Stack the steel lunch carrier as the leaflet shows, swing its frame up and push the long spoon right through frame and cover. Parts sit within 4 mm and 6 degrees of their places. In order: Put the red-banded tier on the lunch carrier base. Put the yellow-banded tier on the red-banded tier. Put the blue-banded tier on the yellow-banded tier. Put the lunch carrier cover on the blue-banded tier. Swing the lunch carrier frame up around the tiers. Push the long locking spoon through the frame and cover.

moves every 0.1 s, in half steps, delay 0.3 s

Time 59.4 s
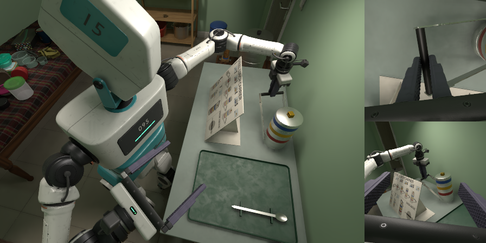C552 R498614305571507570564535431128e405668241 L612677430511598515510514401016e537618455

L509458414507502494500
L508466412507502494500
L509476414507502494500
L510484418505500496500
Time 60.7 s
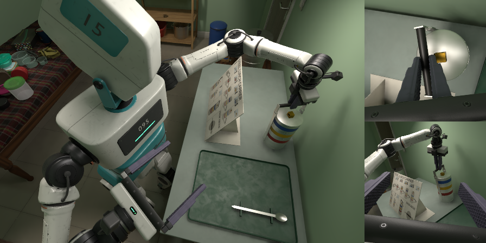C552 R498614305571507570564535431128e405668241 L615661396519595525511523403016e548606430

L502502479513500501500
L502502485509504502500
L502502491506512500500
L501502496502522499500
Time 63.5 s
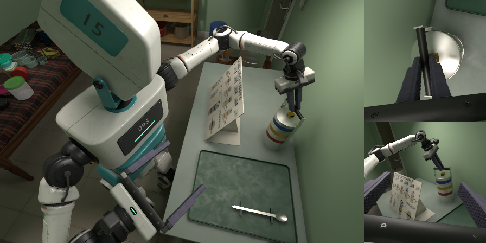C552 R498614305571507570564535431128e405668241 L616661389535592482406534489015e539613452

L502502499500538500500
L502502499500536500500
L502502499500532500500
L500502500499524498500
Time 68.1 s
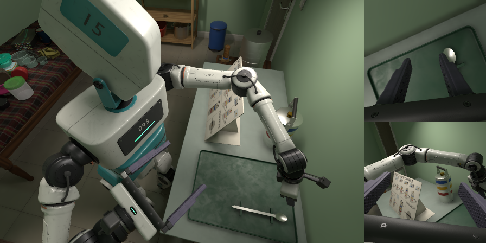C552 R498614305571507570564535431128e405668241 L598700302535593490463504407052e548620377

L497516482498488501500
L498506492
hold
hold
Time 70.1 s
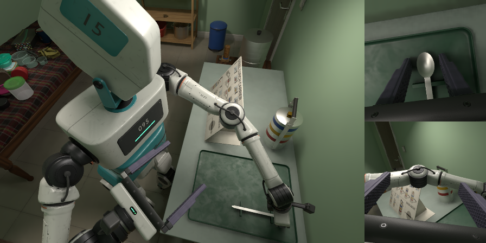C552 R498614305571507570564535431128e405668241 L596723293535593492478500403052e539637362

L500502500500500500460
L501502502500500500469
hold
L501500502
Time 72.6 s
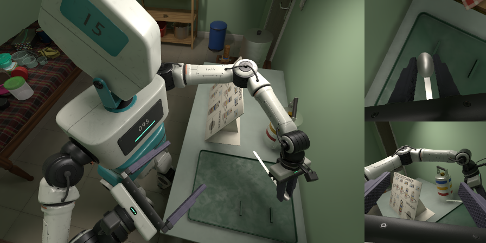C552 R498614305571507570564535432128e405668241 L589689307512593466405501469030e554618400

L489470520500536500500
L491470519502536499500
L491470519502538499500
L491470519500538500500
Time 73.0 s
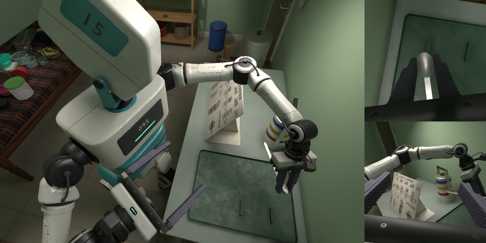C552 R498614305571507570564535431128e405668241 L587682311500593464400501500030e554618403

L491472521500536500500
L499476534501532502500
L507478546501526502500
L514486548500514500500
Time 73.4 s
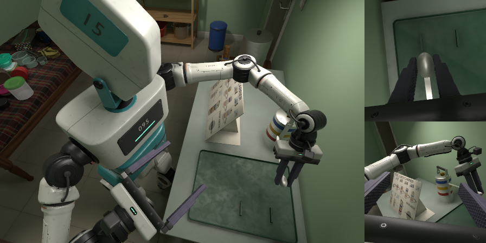C552 R498614305571507570564535431128e405668241 L585676315492593465403501525030e554617404

L513496538
L507500519502502499500
hold
L500500500
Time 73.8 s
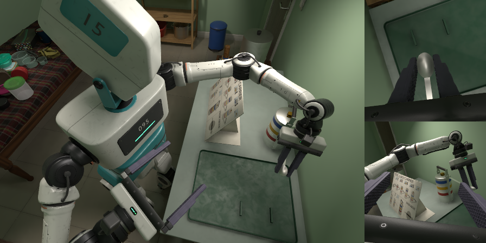C552 R498614305571507570564535431128e405668241 L587672324486593466408501540030e554617409

hold
hold
L503498503500498500500
L506496507
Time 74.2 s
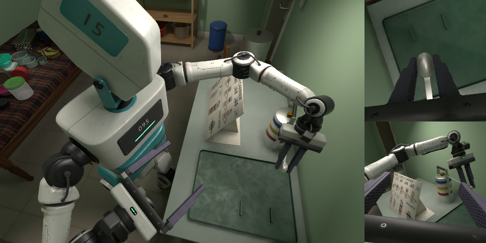C552 R498614305571507570564535431128e405668241 L587672326486594468409500541030e554617409

L508496512500498500500
L508498512
L506500513
L505502511
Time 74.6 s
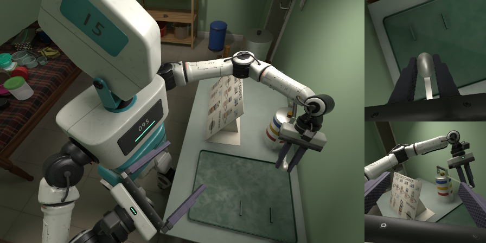C552 R498614305571507570564535431128e405668241 L588672327486593467408500540030e554617410

hold
L501500502
hold
hold
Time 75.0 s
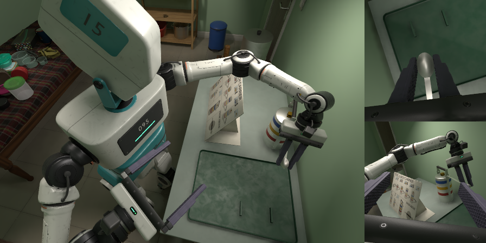C552 R498614305571507570564535431128e405668241 L589672329486593467408500539030e554617411

L506500513
L512500528e497494520
L514500535
L515500537
L518500541500502500500
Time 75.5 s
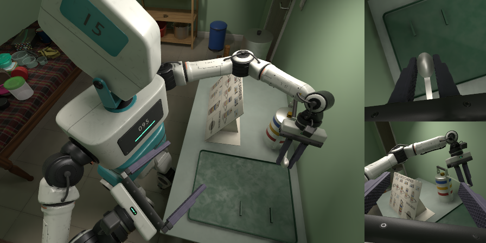C552 R498614305571507570564535431128e405668241 L590672331486594467408500539030e554616413

L521500544
L522500548500500500500
L522500548
L520500548
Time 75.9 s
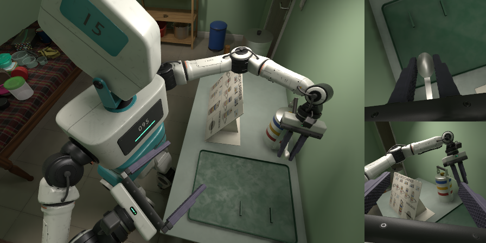C552 R498614305571507570564535431128e405668241 L594672340486593467408501540030e553617418

L519502546
L522502548
L522500548
L519500546
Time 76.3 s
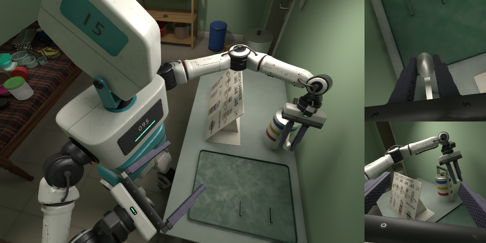C552 R498614305571507570564535431128e405668241 L599672352486593467408501540030e552618424

L519500545
L517500539
L515500529
L510502520
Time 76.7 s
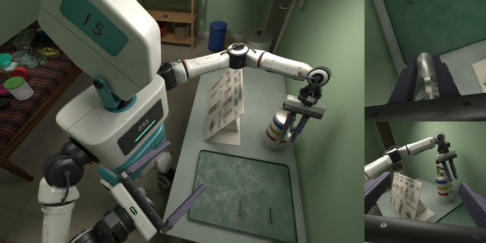C552 R498614305571507570564535431128e405668241 L603672361486593467408501540030e551618427

L506500515
L505500509
hold
hold
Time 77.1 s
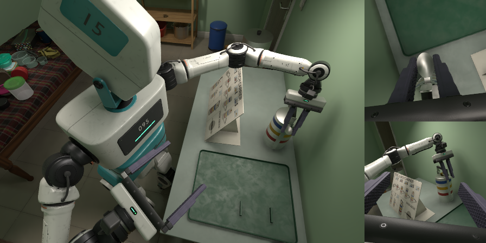C552 R498614305571507570564535431128e405668241 L606672367486593467408500540030e551619428

hold
hold
L500500500500500500516
hold
hold
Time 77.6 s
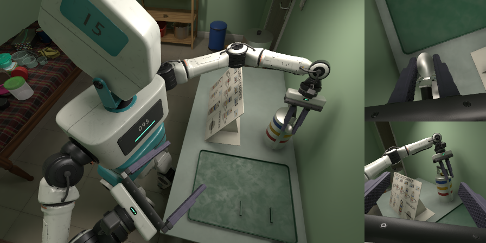C552 R498614305571507570564535431128e405668241 L606672368486593467408500540030e551619428

hold
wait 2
L499498496
L494494485
L485486471
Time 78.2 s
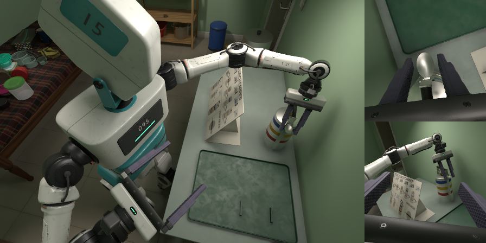C552 R498614305571507570564535431128e405668241 L606672368486593467408500540046e551619428

L479474454
L476462444
L477444448e501468473
L480428458
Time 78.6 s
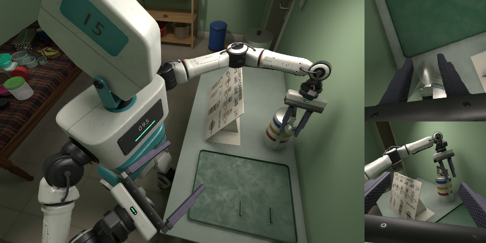C552 R498614305571507570564535431128e405668241 L603669362486593467408501540046e552617426

L485426469
L489436476
L493452483
L495468489
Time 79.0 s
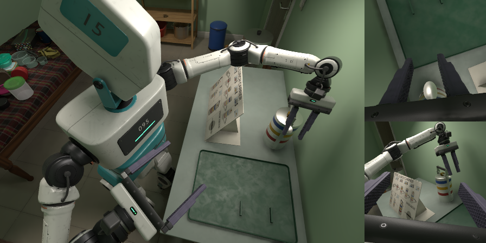C552 R498614305571507570564535431128e405668241 L599655352486593467408501540046e552610420

L496484495
hold
hold
hold
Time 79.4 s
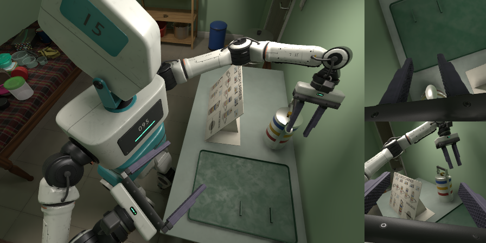C552 R498614305571507570564535431128e405668241 L598647349486593467408500540046e551607416

hold
hold
hold
hold
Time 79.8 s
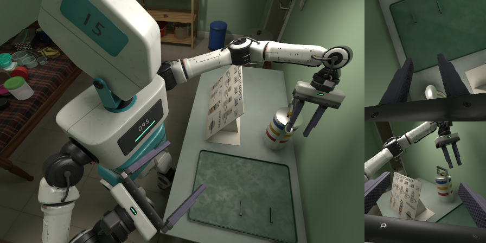C552 R498614305571507570564535431128e405668241 L598647349486593467408501540046e551607416

hold
hold
hold
hold
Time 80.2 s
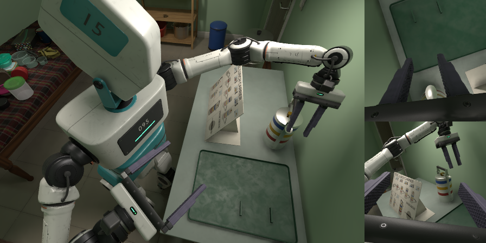C552 R498614305571507570564535431128e405668241 L598647349486593467408501540046e551607416

done
